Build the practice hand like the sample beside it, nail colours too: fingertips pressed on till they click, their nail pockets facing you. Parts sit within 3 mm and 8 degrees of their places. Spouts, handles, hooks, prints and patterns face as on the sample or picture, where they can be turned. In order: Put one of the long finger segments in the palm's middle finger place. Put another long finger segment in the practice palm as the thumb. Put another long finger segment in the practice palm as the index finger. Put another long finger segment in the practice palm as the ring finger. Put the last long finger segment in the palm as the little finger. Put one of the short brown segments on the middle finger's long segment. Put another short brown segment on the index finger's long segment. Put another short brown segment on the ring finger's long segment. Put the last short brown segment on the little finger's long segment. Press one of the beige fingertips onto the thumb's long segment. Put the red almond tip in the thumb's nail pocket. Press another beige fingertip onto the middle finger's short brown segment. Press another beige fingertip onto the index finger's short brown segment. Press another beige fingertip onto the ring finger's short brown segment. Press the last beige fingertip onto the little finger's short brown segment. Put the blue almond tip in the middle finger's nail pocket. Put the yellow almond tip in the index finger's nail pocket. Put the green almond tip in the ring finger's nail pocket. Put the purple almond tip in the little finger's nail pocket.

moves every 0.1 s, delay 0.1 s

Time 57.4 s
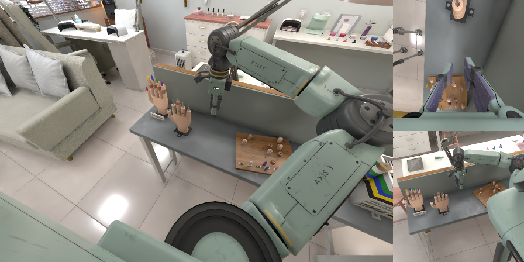C549 R523597364500600501520499598024e580551295

R559522483500485500500
R558521484500486500500
R557520484500487499500
R558521484499487499500
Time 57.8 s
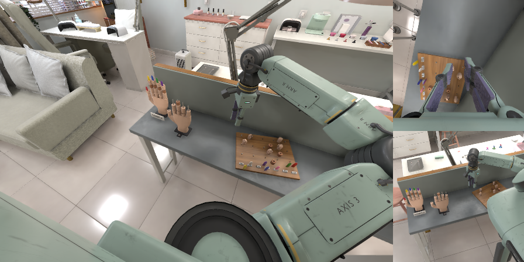C549 R547606357499600501499499600024e590560278

R557520484499487500500
R558521483500488500500
R554522484500491499500
R546521487500493499500e505516478
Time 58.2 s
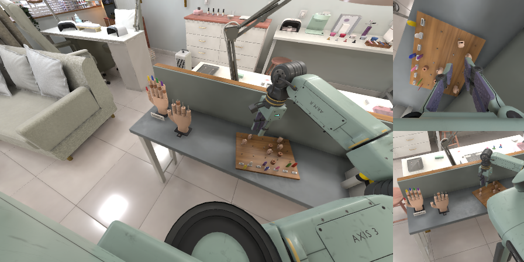C549 R574616349499600500480500598024e596569261

R534520491
R521517494
R509510497
hold
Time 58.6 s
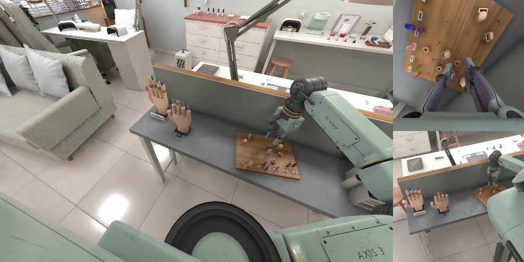C549 R587624346499600500475500597024e597573256

hold
hold
R499504501
R499510501
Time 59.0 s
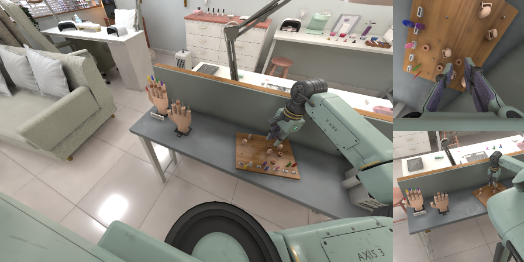C549 R587624346500600500475500597024e598573256

R499516500
R500518500
R501514500
R500509500500499500485
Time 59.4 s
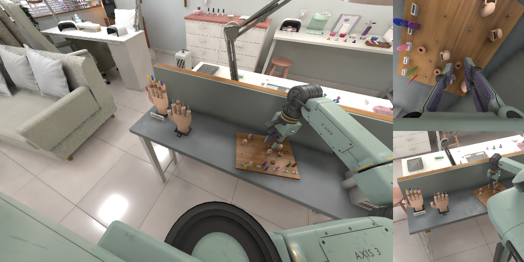C549 R587631346500600500475500597024e598577256

R500504500
R500503500
hold
hold
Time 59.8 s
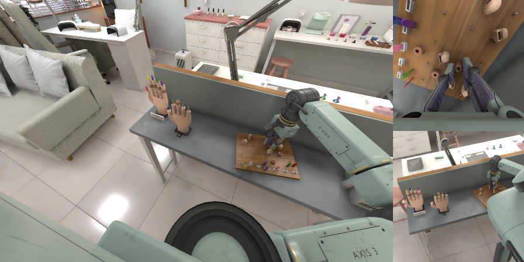C549 R587633346500600500474500597016e598577256

hold
hold
R499486500
R495472501500501500490
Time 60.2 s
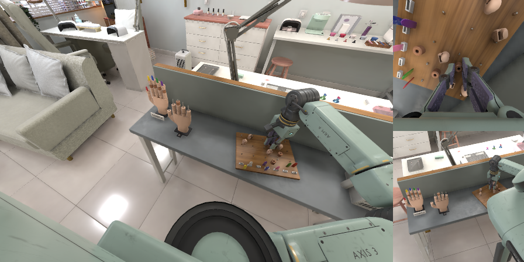C549 R587633346500600500474500597015e598577256

R478462507500502500500
R460463512500503500500
R446468517500505500500
R440473518500507500500
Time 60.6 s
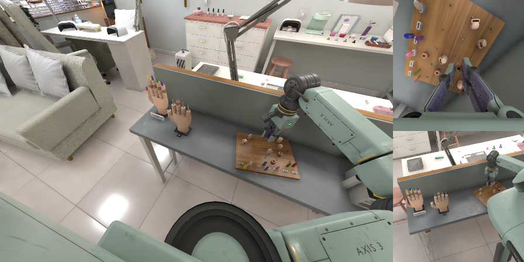C549 R579619348500600500477500597015e597570260

R439476518500509501500
R439476518500510501500
R439477518500510501500
R438476518500510500500
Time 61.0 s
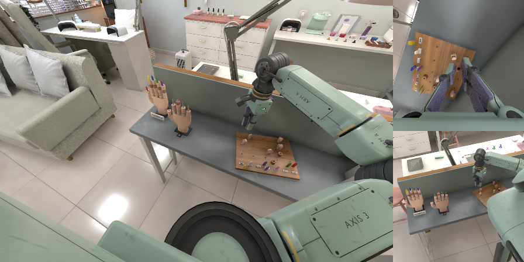C549 R554609356500600500489500599015e592562275

R438477518500511500500
R439477518500511501500
R440477518500511501500
R439476519500511501500
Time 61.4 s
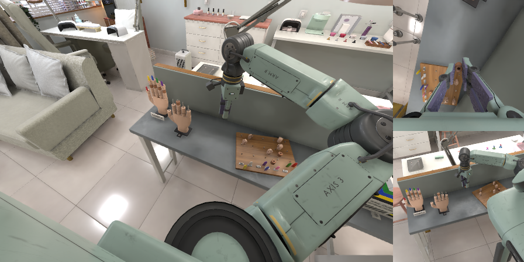C549 R528599363500600500504500600015e582553292

R439477518501510500500
R438477518501510500500
R439477518501509500500
R440478518500508501500
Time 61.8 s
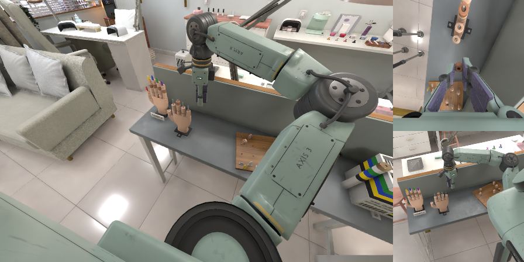C549 R502589371501600500519500598015e565545308

R441485518501506501500
R448494515501503500500
R468507509501501500500
R487516504
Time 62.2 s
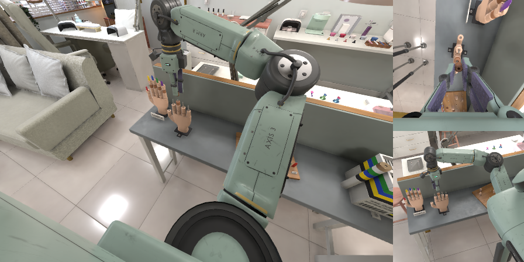C549 R478583378500600500528500596015e545541320

R499514501
R501506501
hold
hold
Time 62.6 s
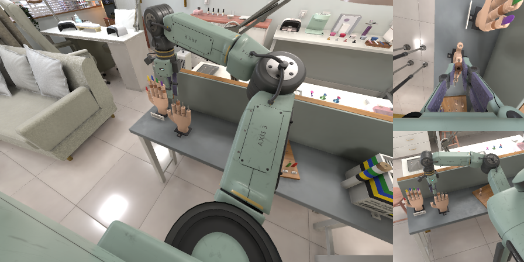C549 R475587379500600500528500596015e543542322

R500503500
R500505500
R500508500
R501510500
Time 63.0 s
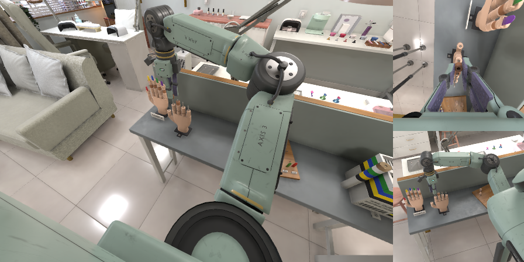C549 R475588379500600500528500596015e543543322

R500514500
R500516500
R500512500
R500508500
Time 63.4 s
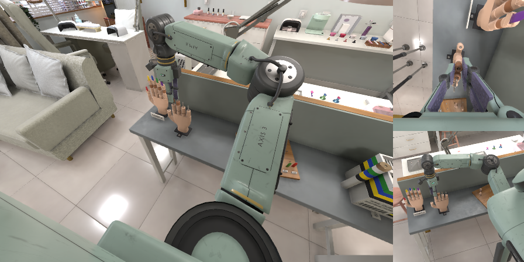C549 R475593379500600500528500596015e545545323

R500504500
R500502500500500500510
hold
hold
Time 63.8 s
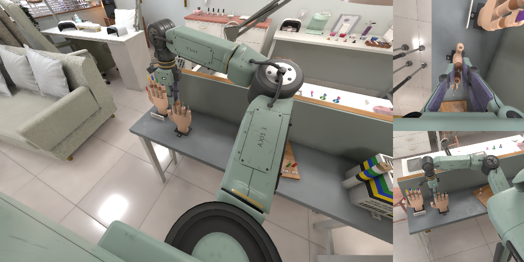C549 R475595379500600500528500596017e545546323

hold
hold
hold
R500486500
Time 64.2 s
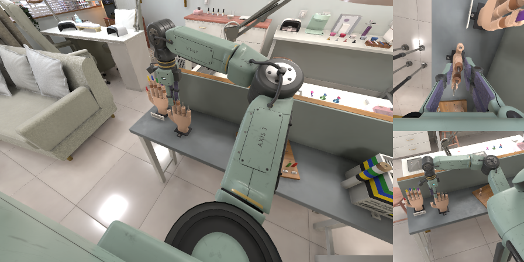C549 R475595379500600500528500596025e545546323

R502473499
R513470495
R527480490
R544496484
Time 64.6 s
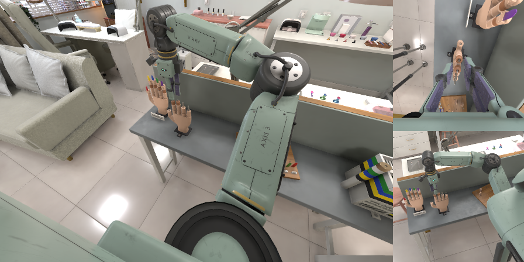C549 R478586378500600500528500596025e545543321

R555509480499501500500
R559517478499502500500
R561519478
R559520478500501500500e544517463
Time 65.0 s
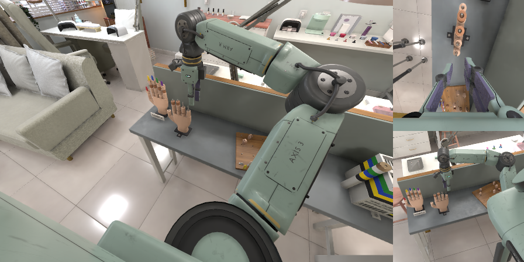C549 R501590369500600500530500596025e563543310

R559520478500501500500
R559520478499502500500
R558519478
R559519478499502499500
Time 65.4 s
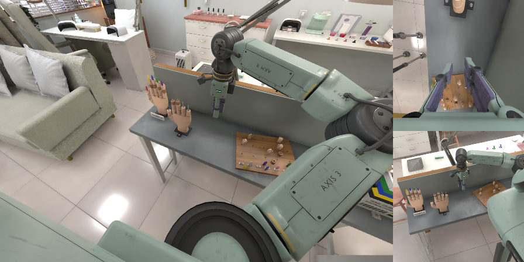C549 R525598360499600501532500595025e580550293

R559519478
R559519478499502500500
R558519478
R560520478500502499500
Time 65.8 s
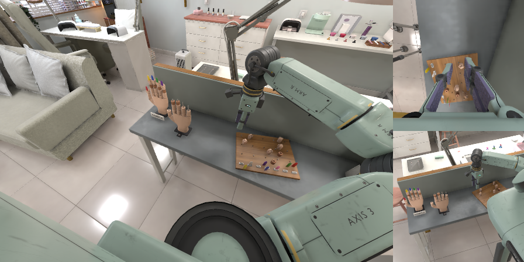C549 R553607350499600500534500594025e593559269

R560520478
R558519478500501500500
R559520478499501500500
R555520480
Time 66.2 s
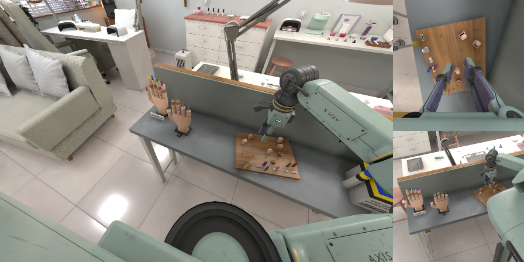C549 R575614342499600500535500594025e596564256

R550521482500501499500
R535519487
R521516492
R509510497
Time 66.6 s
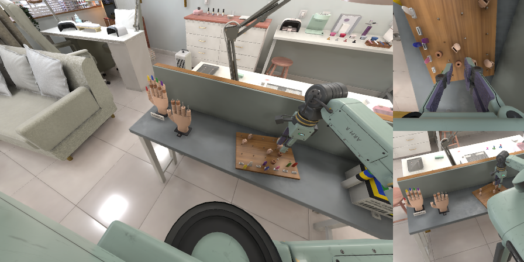C549 R593622335499600500536500593025e598569245

hold
hold
hold
hold
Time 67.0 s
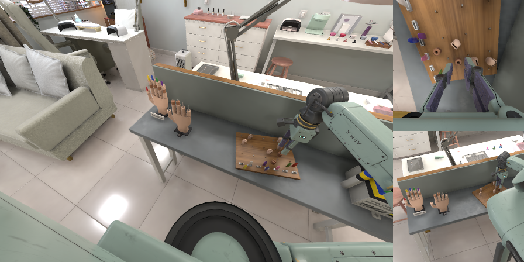C549 R594624335500600500536500593025e598570244

R500505500
R500510500
R500516500
R500518500
R500515500
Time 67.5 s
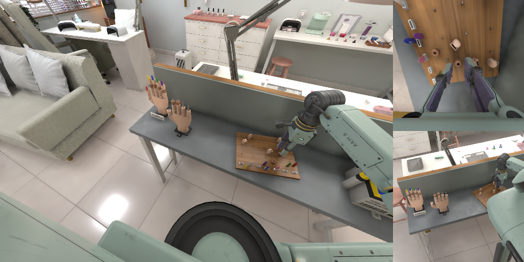C549 R594629335500600500536500593025e598573244

R500508500500500500484
R500504500
R500502500
R500501500
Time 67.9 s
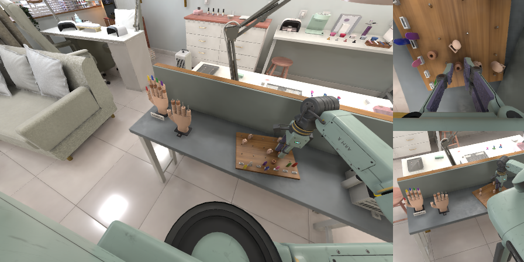C549 R594632335500600500536500593019e598574244

hold
hold
hold
hold
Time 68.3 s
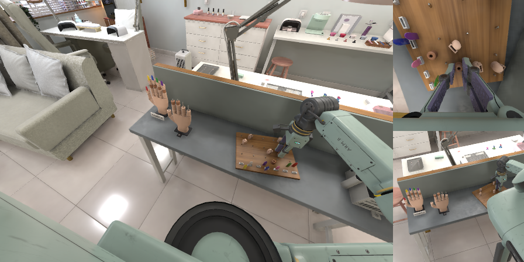C549 R594632335500600500536500593015e598574244

R499487500
R496474501
R481464507500501500500
R464464513
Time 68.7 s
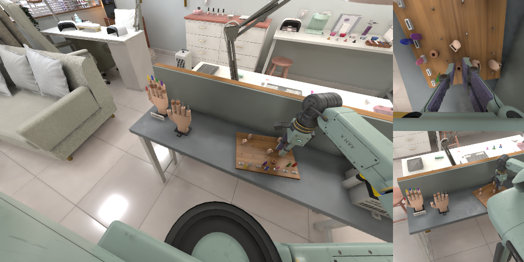C549 R593625335500600500537500593015e598569246

R451470518500502500500
R445476520500503500500
R443478521500504501500e495488535
R442479521500504501500
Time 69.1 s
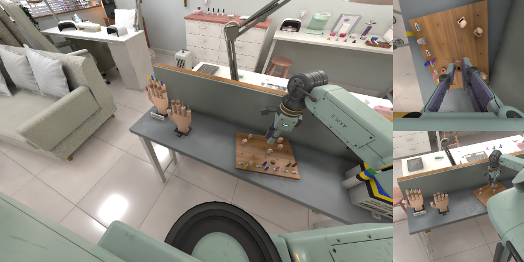C549 R572613342501600500540500592015e596562258

R442479521500504501500
R442479521500504500500
R443479521500504500500
R442479521500504501500
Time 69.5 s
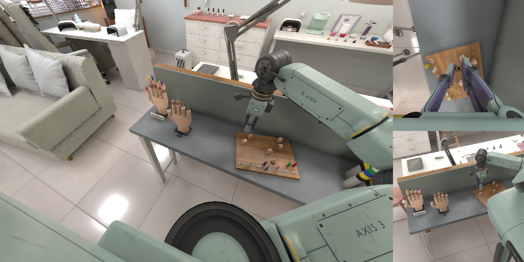C549 R551605350500600500544500590015e592557270

R444480521500505501500
R442479521500505501500
R442479521501504500500
R443479521501504500500
